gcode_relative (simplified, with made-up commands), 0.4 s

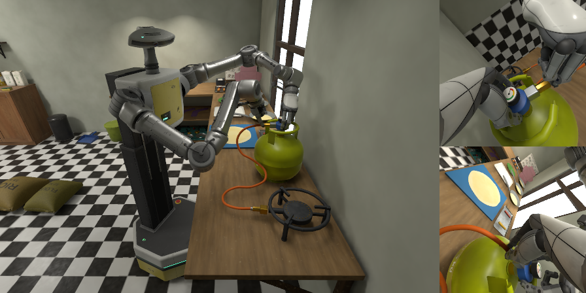R 565 145 301, 38 13 -92, -31 95 0, 1, tips 16 36 136, 20 59 137, 7 47 71, -11 45 63. L 662 176 296, -10 -3 -99, -31 95 0, 49, tips 13 -18 134, 25 -85 135, 5 -80 135, -11 -45 62. Base. Camera 816 -849 732, -38 79 -49, 90 43 -3

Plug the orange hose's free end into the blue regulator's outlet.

T1 G91 G1 X-8.7 Y-2.0 Z0.3 A0.0 B0.0 C0.0 S0.1
T1 M100 (thumb) -0.2 -7.8 3.3
T1 M100 (index) -1.1 7.1 3.6
T1 M100 (middle) 0.0 0.1 2.7
T1 M100 (ring) 0.0 -1.3 3.4
T2 G91 G1 X3.7 Y1.2 Z0.6 A0.0 B0.0 C0.0 S53.8
T2 M100 (thumb) -0.4 3.5 0.0
T2 M100 (index) 0.2 -3.1 0.0
T2 M100 (middle) -0.3 -4.7 -0.8
